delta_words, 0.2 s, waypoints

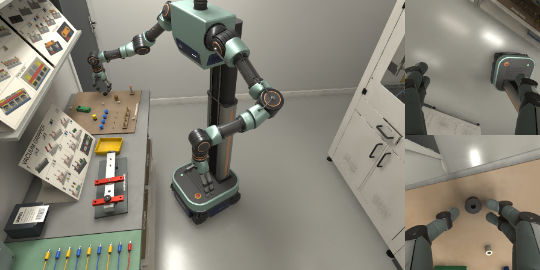R -668 998 1575, 3 100 0, 100 -3 -9, 40, tips 0 -29 146, 12 28 147, -12 28 147. L -3 908 725, 0 100 0, -55 0 84, 126, tips 0 75 145, 12 -74 147, -12 -74 147. Base. Camera 1046, 1 66 75, 100 -1 0

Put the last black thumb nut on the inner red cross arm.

R down 17 close 17t500512500i500487500m500488500 L right 0 tipaway 0 B500500500
